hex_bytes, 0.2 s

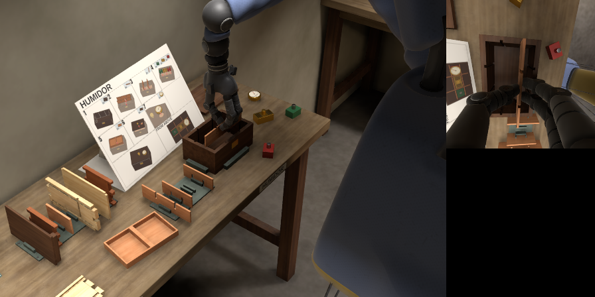R 0 1046 1469, 8 100 -5, 79 -10 -60, 0, tips 0 -11 175, 15 9 177, -15 9 178. Base. Camera 1175, 0 62 79, 100 0 0

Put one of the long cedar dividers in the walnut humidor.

8017F5814800800800FFF800800800800800800800800800800800800
